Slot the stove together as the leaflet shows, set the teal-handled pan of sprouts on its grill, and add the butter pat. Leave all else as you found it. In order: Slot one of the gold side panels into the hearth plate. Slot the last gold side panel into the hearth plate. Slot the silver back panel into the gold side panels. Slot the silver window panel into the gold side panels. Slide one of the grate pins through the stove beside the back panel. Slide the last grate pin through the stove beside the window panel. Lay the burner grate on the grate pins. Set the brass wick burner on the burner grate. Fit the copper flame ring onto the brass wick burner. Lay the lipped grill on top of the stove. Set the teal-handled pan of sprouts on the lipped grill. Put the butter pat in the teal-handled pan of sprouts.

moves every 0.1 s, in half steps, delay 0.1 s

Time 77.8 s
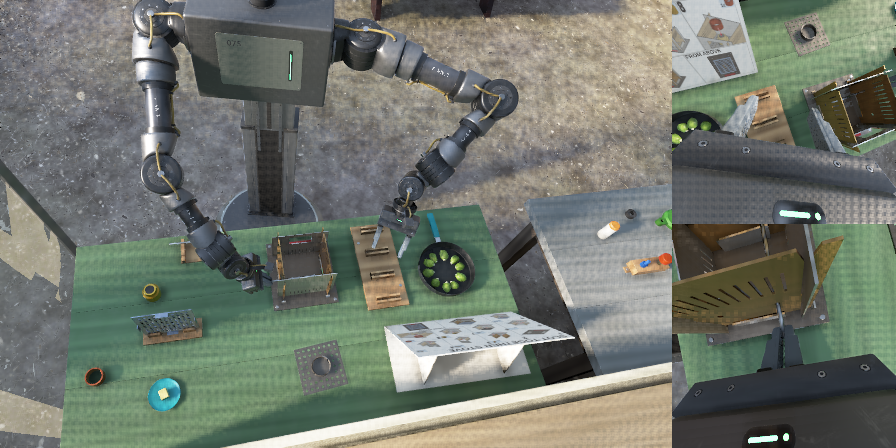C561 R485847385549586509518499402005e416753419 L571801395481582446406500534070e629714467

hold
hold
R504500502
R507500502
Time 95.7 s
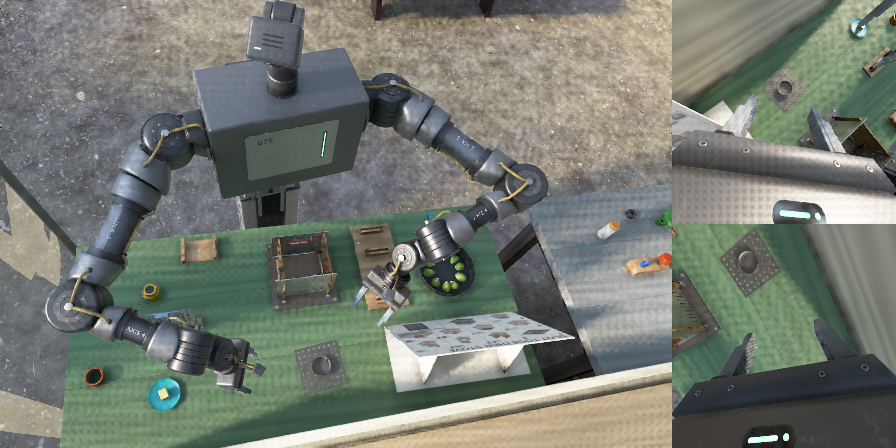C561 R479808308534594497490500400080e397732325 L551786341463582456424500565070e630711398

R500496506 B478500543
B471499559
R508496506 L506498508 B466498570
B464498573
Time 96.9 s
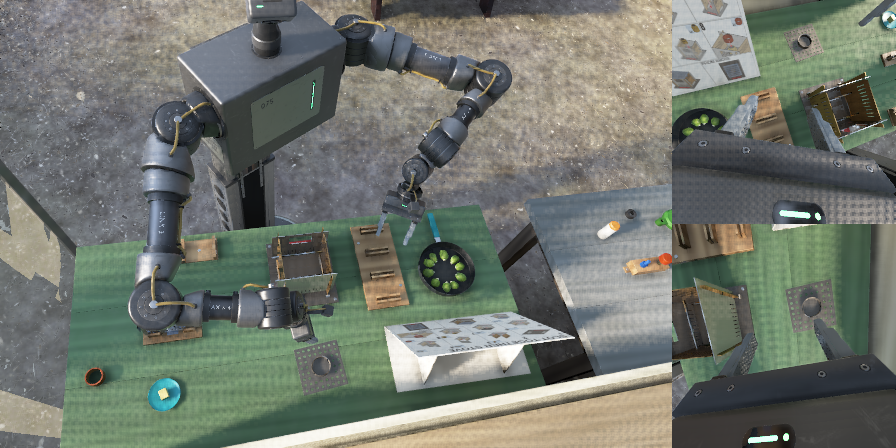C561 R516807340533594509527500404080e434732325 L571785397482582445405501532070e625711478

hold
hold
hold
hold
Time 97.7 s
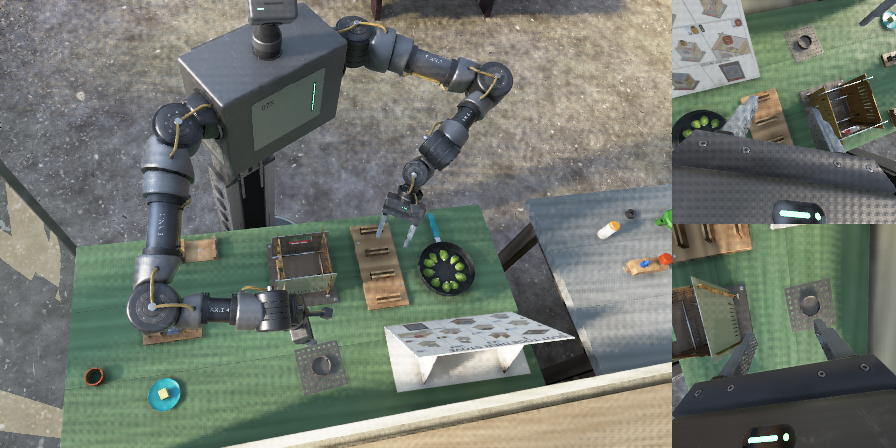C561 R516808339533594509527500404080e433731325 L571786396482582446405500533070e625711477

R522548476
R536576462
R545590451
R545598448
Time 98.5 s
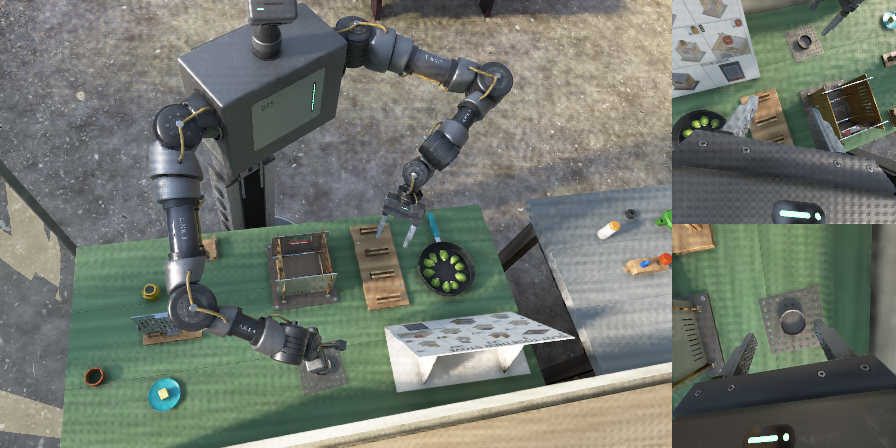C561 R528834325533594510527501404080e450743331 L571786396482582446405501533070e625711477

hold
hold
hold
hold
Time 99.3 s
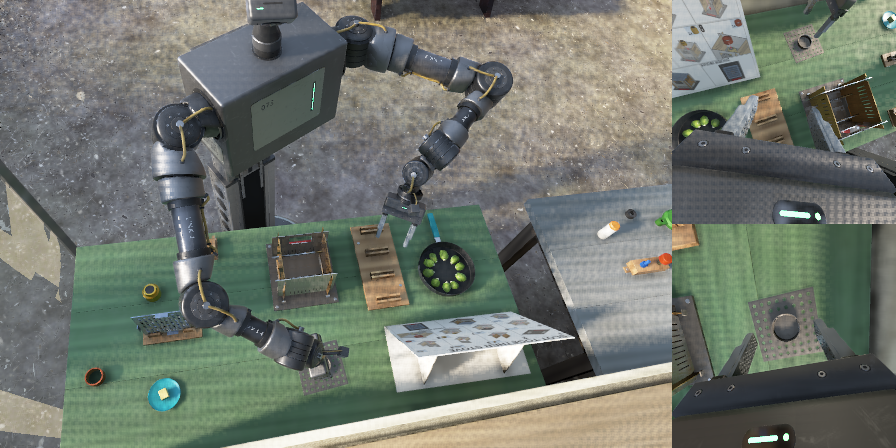C561 R529841323530595508526500404080e456747334 L571786396482582446405501533070e625711477

R498562501496500514500
R496564501496500514500
R496562501495500512500
R496558501495500512500
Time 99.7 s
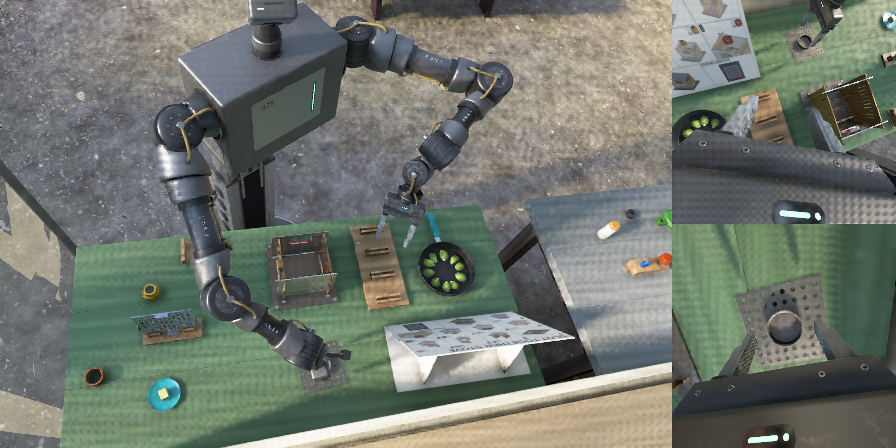C561 R529852323523597507526500404080e464750338 L571786396482582446405500533070e625711477

R497550503496500511500
R498530501
hold
hold
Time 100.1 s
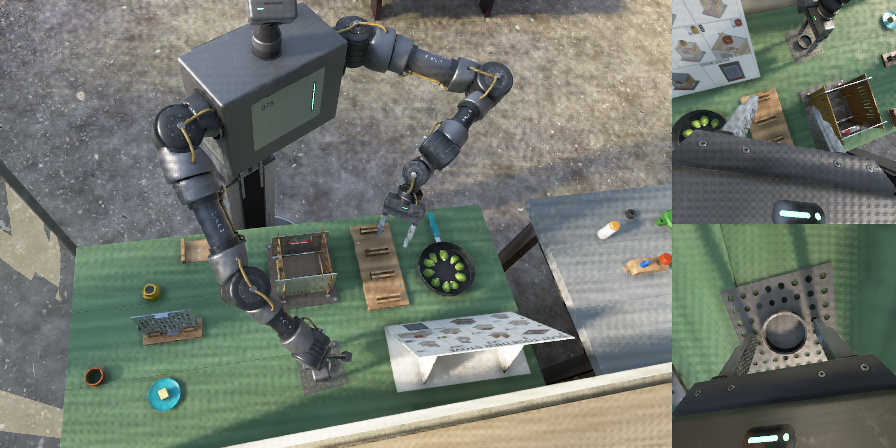C561 R528861324517598505526500404080e474755346 L571786396482582446405500533070e625711477

R500498500500500500460
R499498498500500500460
R500500500500500500460
R500500500500500500460
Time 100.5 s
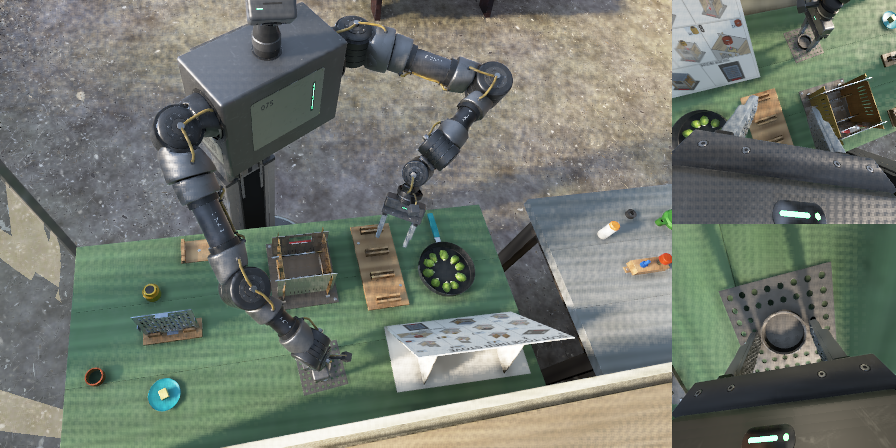C561 R528860323517598505527500404061e474755346 L571786396482582446405501533070e625711477

R501500502500500500490
R500500500500500500490
R500500500500500500490
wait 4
R500476503
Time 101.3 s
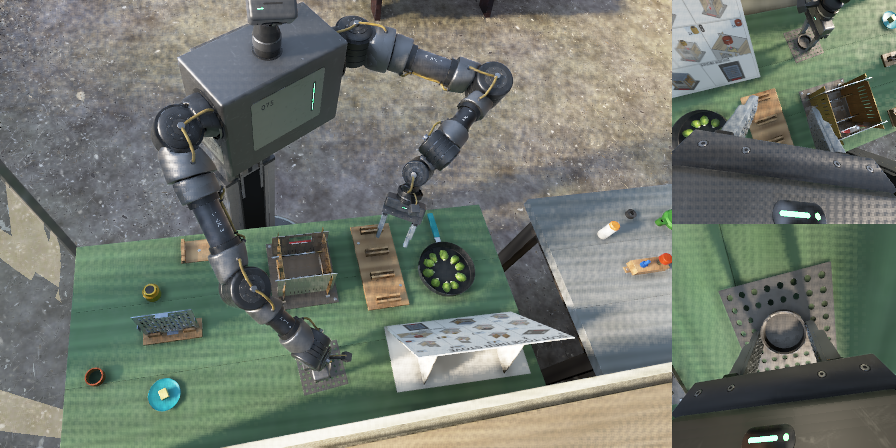C561 R528860324517598505527500404060e474755346 L571786396482582446405500533070e625711477

R498450510
R497422524500502497500
R489412546500502494500
R485404563502502493500
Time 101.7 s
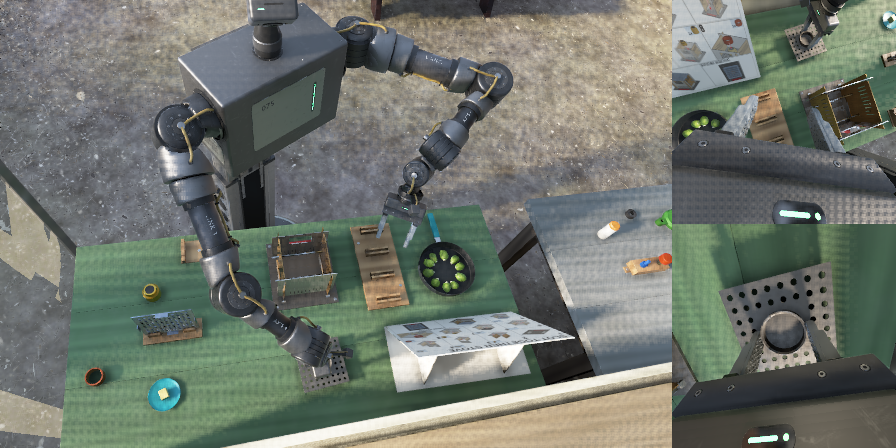C561 R528853325517598504526500403060e467751340 L571786396482582446405500533070e625711477

R484402574504502492500
R485404578504502492500
R485406581502502493500
R484406580502502493500
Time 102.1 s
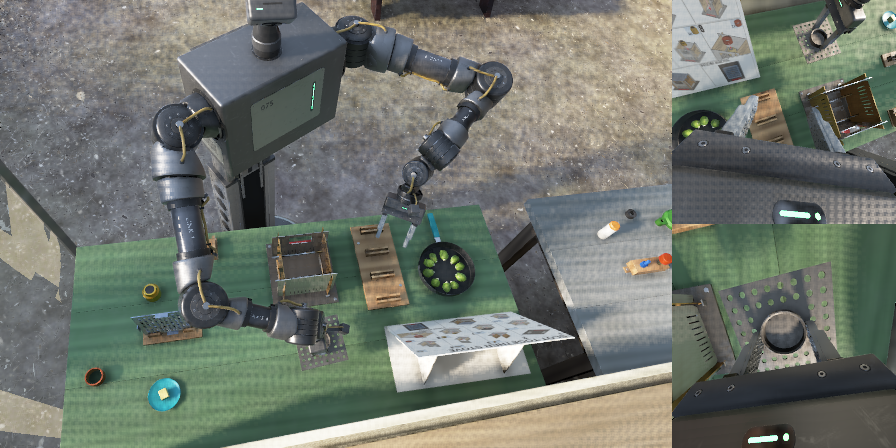C561 R525834339522597505524499403060e453745332 L571786396482582446406500533070e625711477

R483406582504502492500
R481416589504502492500
R481428598504502492500
R480448609505502490500e509490498
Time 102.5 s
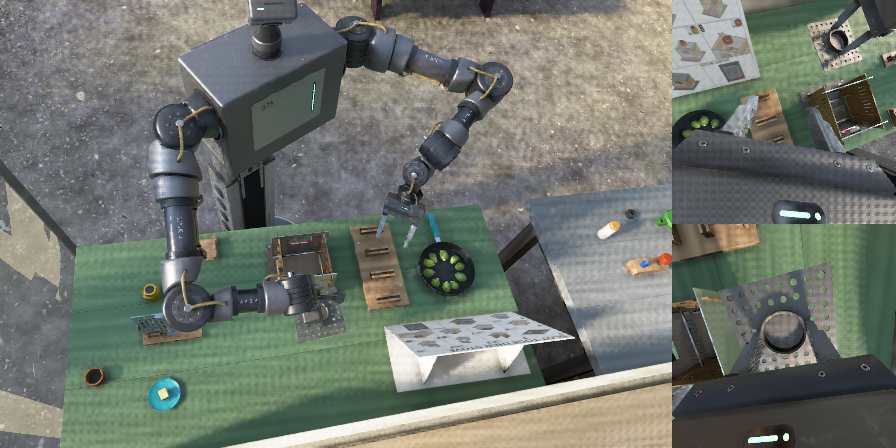C561 R522817354527596505523499403060e447740329 L571786396482582446405500533070e625711477

R476468617504504489500e521492500
R474490621504504489500e532510510
R474504621504504489500e539532522
R476514620505502490500e550536525
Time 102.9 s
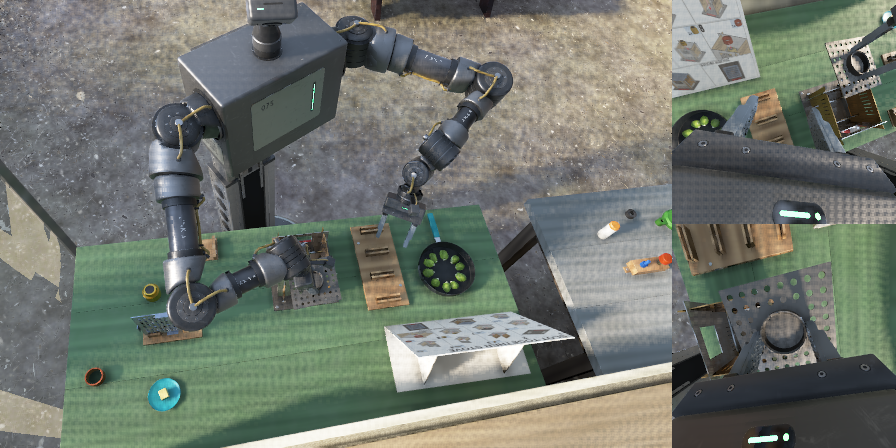C561 R517810376534594506520499402060e450739329 L571786396482582446405500533070e625711477

R475520610505502490500e557530530
R482524586504502492500e545532528
R488526557
R494518526
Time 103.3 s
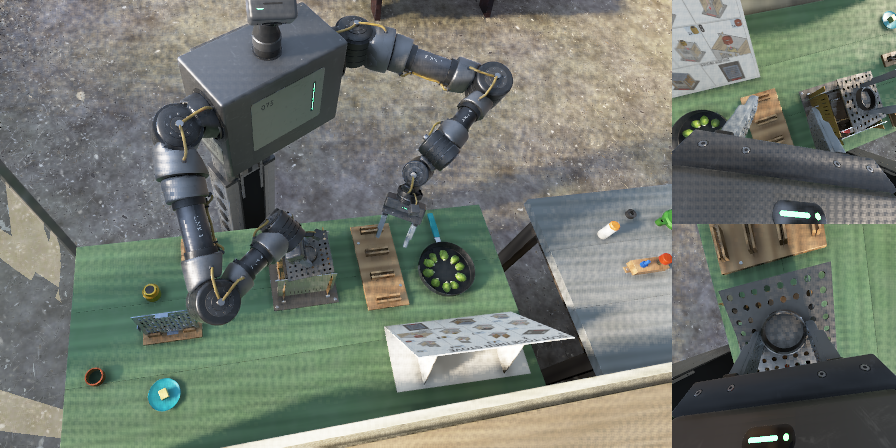C561 R513814397541591507518500402060e460747335 L571786396482582446405500533070e625711477

R496506508
hold
hold
hold
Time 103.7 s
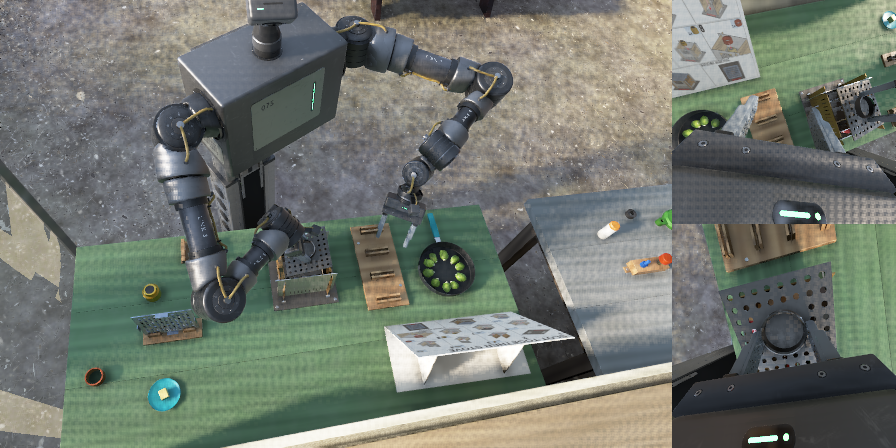C561 R512816401541591508518500402060e461750337 L571786396482582446405500533070e625711477

hold
hold
hold
R497500500
R497504500
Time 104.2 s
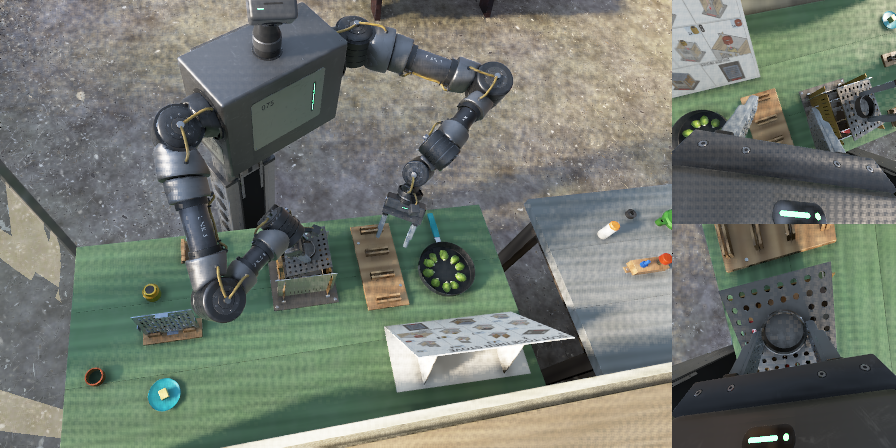C561 R512816400541591508518500402060e461750337 L571786396482582446405500533070e625711477

R498510501
R498510501
R498510501
R498510501
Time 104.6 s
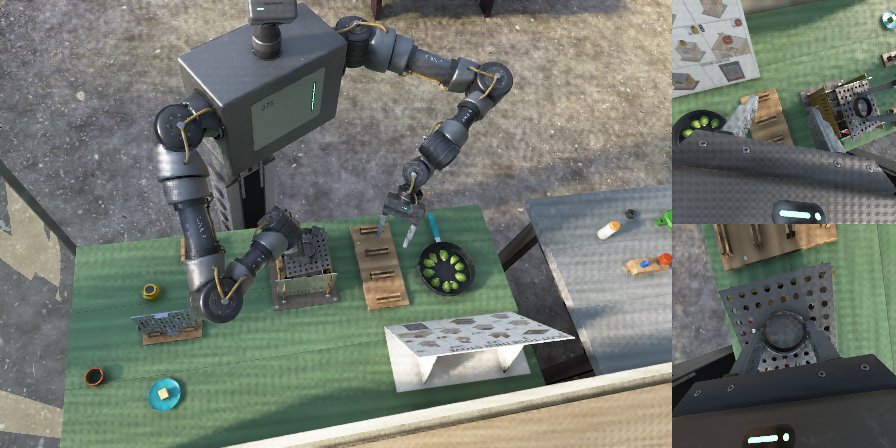C561 R512818400541591508518500402060e459752337 L571786396482582446405500533070e625711477

R500510500
R499510498
R499508498
hold
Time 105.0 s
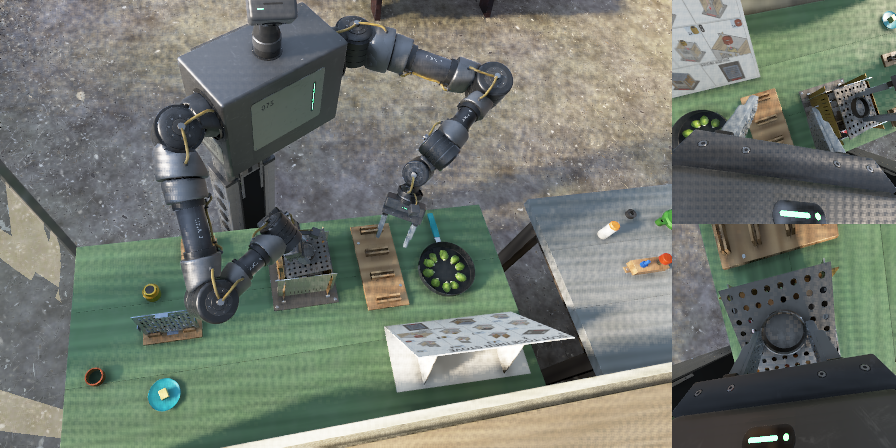C561 R512820400541591508518500402060e456754338 L571786396482582446405500533070e625711477

hold
hold
R496514501
R494530500
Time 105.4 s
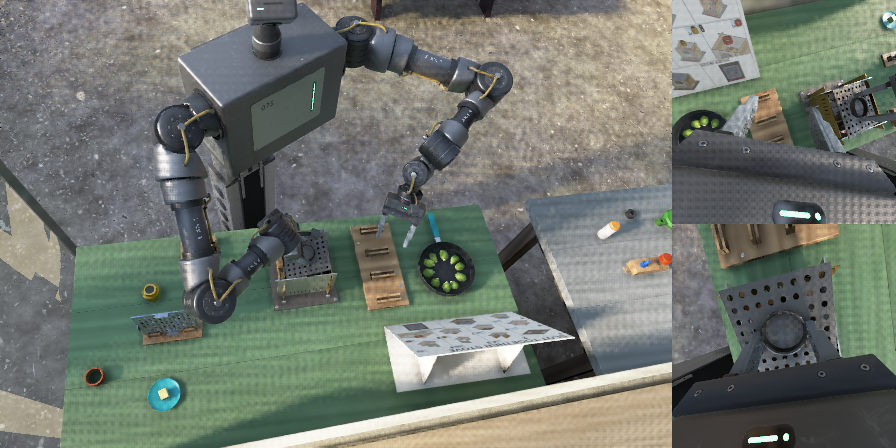C561 R512821400541591508518500402060e454755338 L571786396482582446405500533070e625711477

R493542501
R497540500498500501500
R497538500499500508500
R501532502499500517500
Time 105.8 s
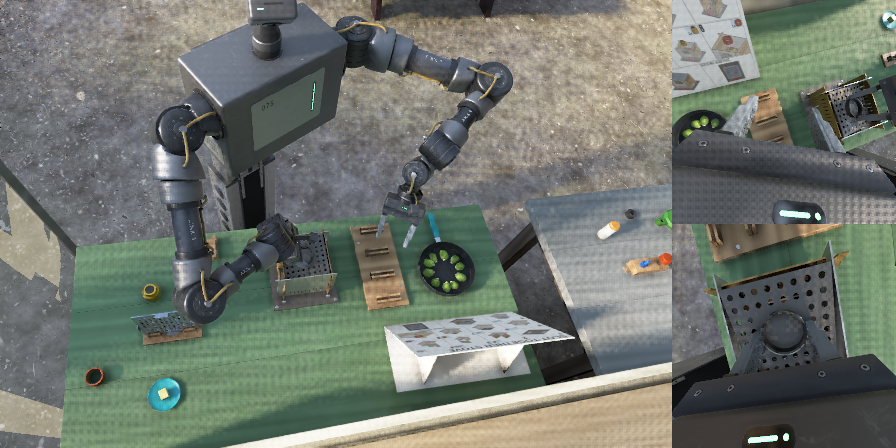C561 R511828400540591507518500402060e448761340 L571786396482582446405500533070e625711477

R503530503497500521500
R504528502494500524500
R500528500494500524500
R499526498497500521500
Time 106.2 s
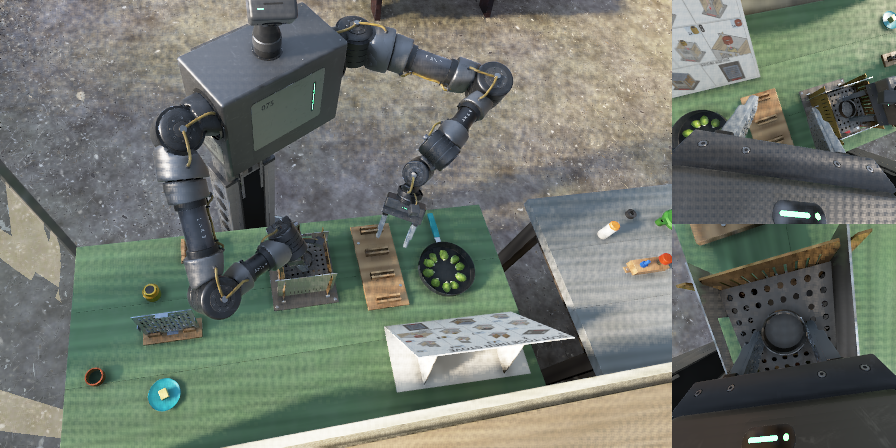C561 R511835401528596506518500402060e459761343 L571786396482582446405500533070e625711477

R497524500497500515500
R497522500
R498520501498500504500
R500518500
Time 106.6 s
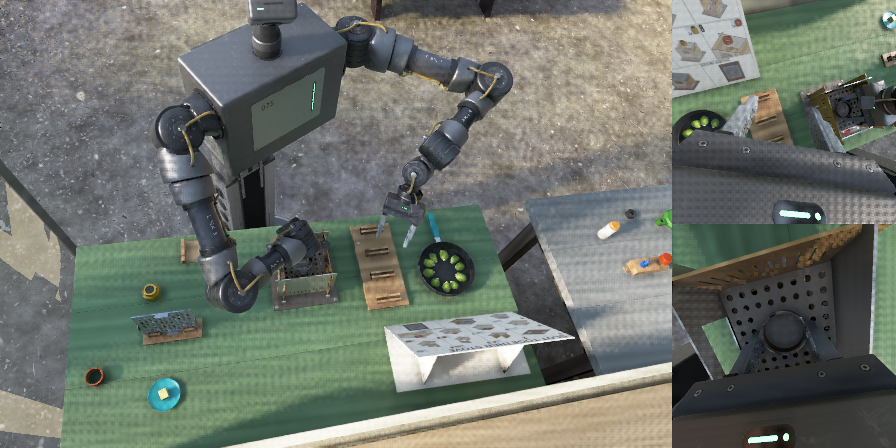C561 R511841400517598503518500402060e466761347 L571786396482582446405501533070e625711477

R500510500500500500500
hold
hold
hold
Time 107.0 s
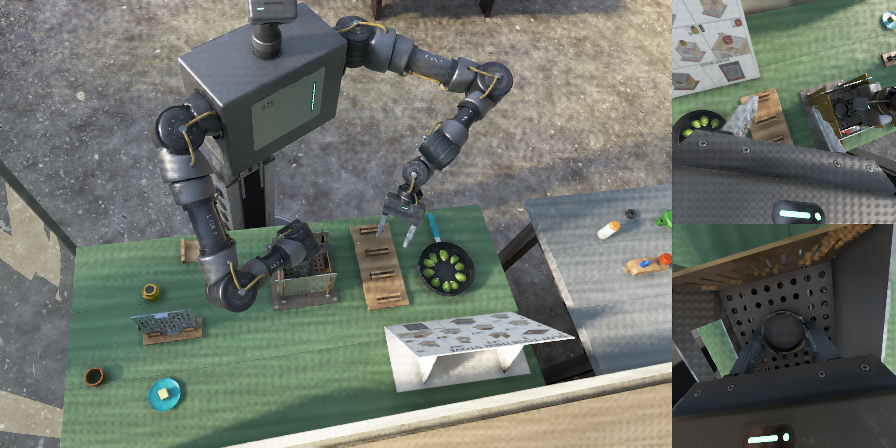C561 R511843400517599503518500402060e466763347 L571786396482582446405500533070e625711477

R500502500500500500514
hold
R500500500
hold
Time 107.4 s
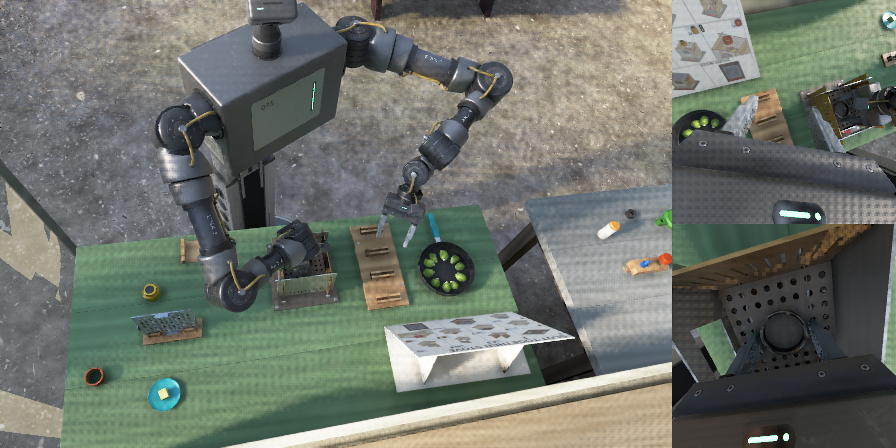C561 R511843400517599503518500402073e466763348 L571786396482582446405500533070e625711477

hold
hold
R500476500
R501452502e533460483
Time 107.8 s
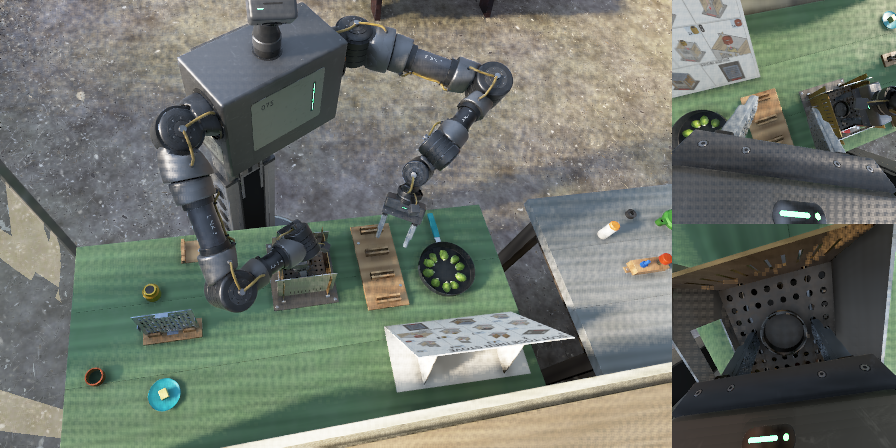C561 R511843400517599503518500402074e466763347 L571786396482582446405500533070e625711477

R501434502e553432476
R500432500e565414474
R500430500e566408478
R499432496500502500494e563400481
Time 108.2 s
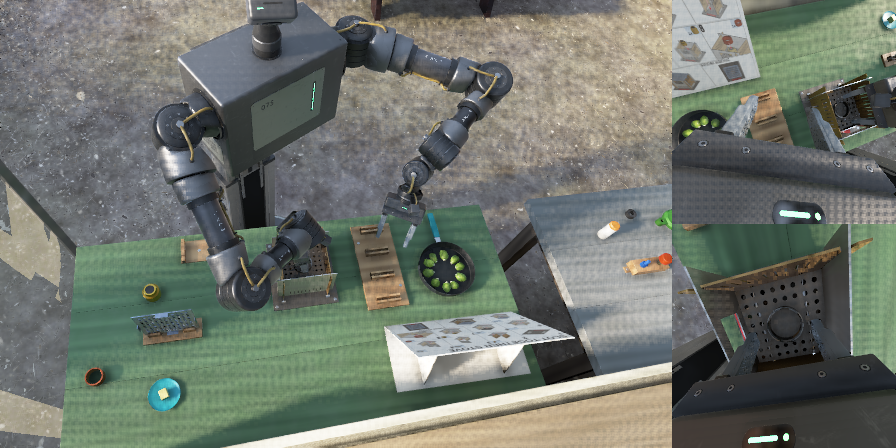C561 R511830400517598503518500402074e474752344 L571786396482582446405500533070e625711477

R490436482499508498500e545396475
R479446463500518497500e508412469
R468458441498528494500
R459470424498534491500
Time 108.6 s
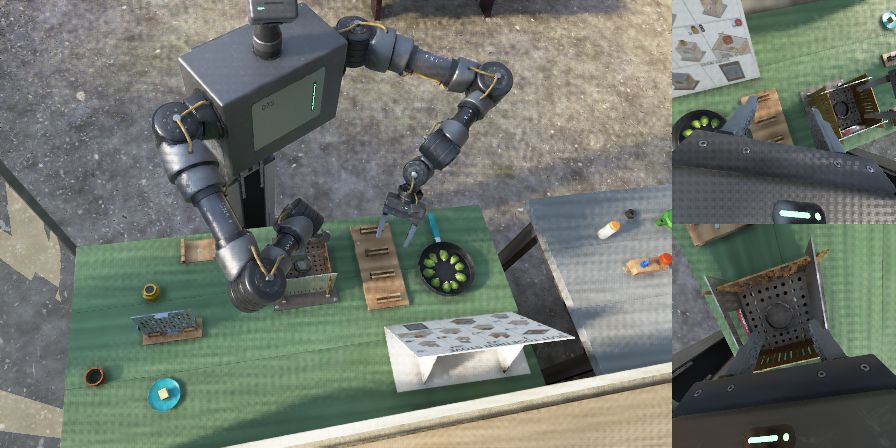C561 R509819396519598501510499401068e482733339 L571786396482582446405500533070e625711477

R454476415498536491500
R455478413498538491500
R456478414495538491500
R459476417495538491500
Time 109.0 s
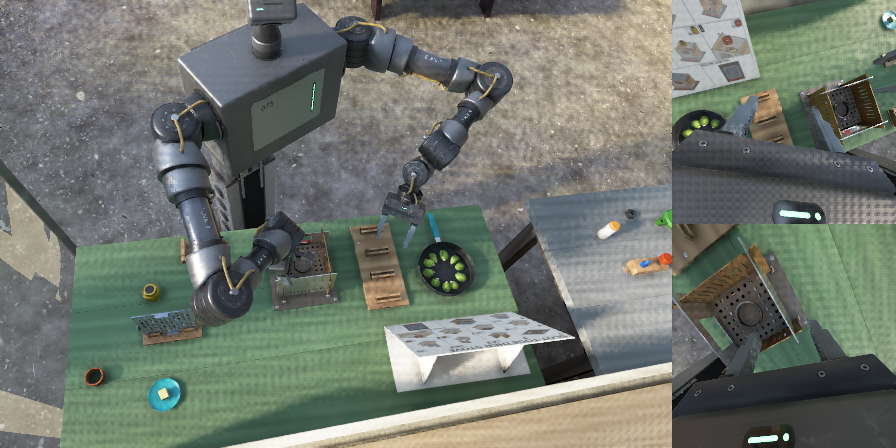C561 R499813377525597493482497402068e462726328 L571786396482582446406501533070e625711477

R457476416495538491500
R456478417497538490500
R454478415495538491500
R454476415495538491500
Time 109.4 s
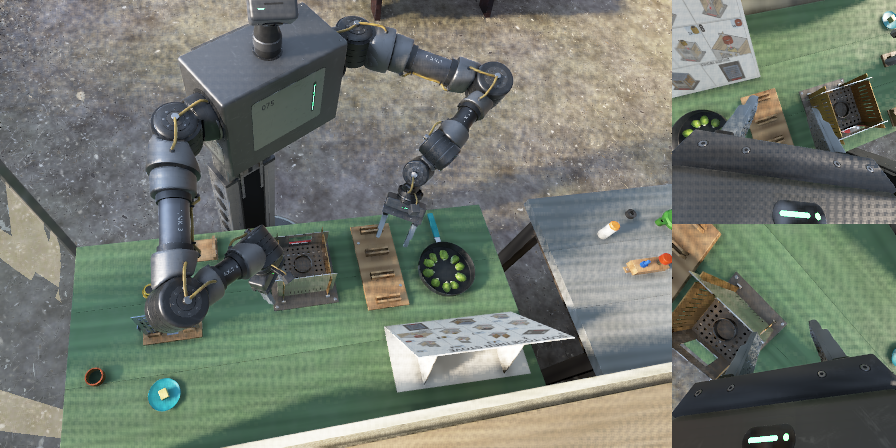C561 R492809363528595484460497409068e445722324 L571786396482582446405500533070e625711477

R456476414497538490500
R454476415497538490500
R456478417495538491500
R458478423495534491500
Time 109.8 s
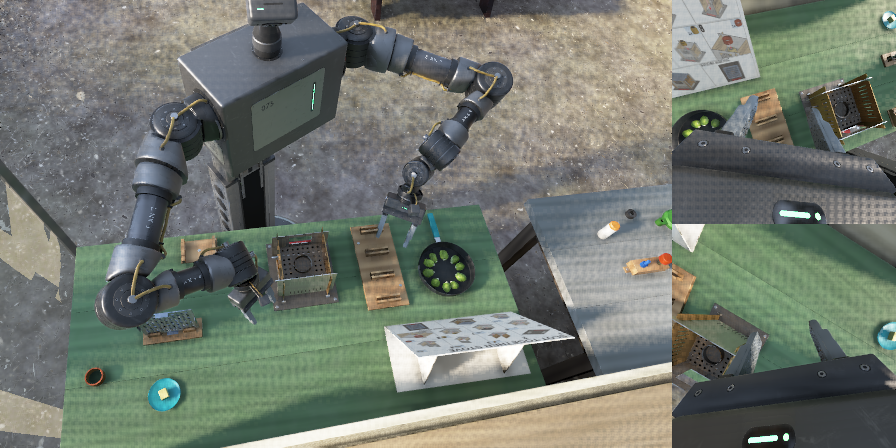C561 R483804346529592475437498422068e423718323 L571786396482582446405500533070e625711477

R466482435496530493500
R473486452498522494500
R486492475
R495498491
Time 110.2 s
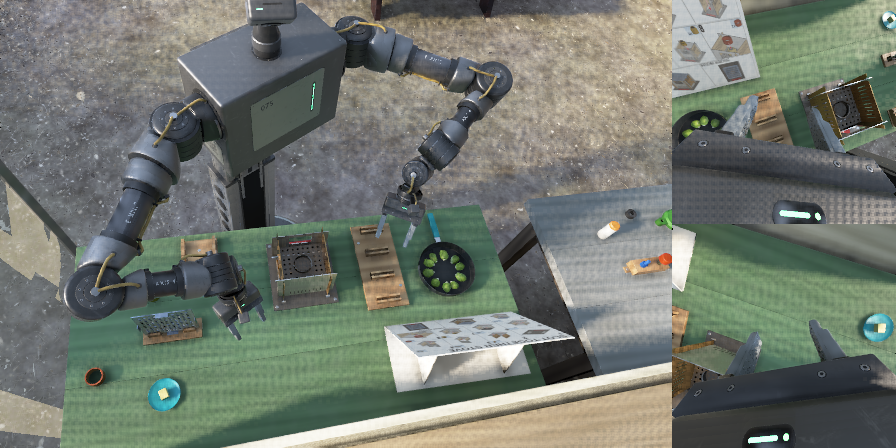C561 R476801334528591468424500435068e409715325 L571786396482582446405501533070e625711477

hold
hold
hold
R500500500 B496500500
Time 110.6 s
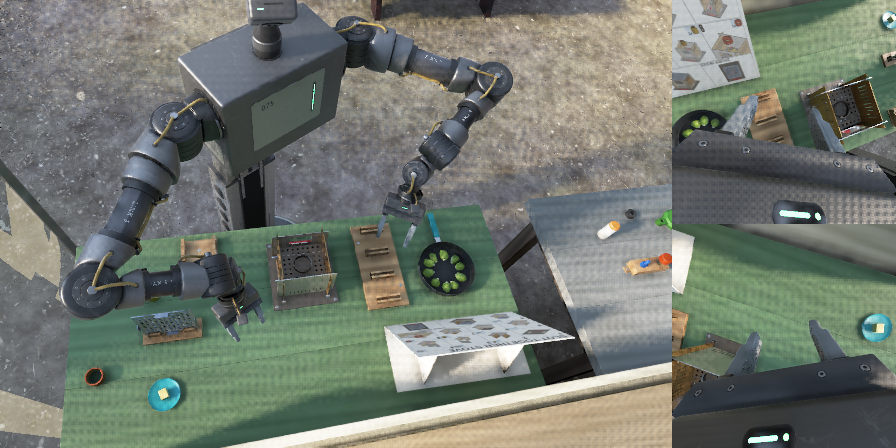C561 R476801334528590467424500435068e407715326 L571786396482582446405500533070e625711477

B483500500
B467500500
B455500502
B451500503
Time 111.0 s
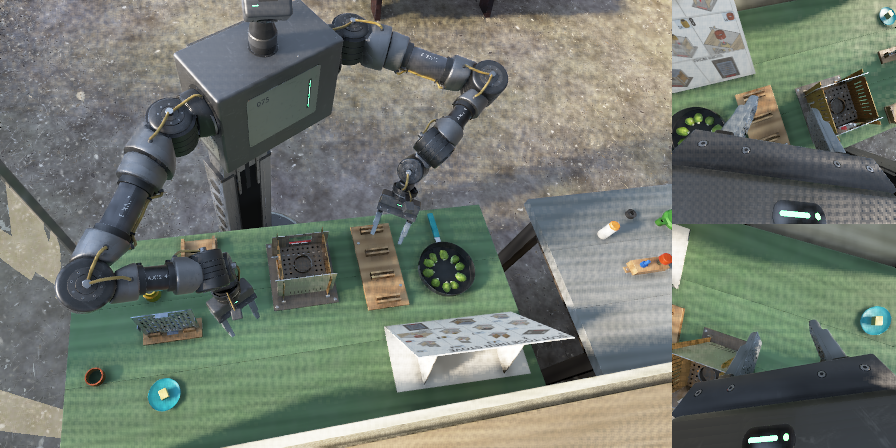C561 R471802339527591468424500436068e402715331 L566787401481582446406500533070e621711482

B455500503
B468500503
B485500502
hold
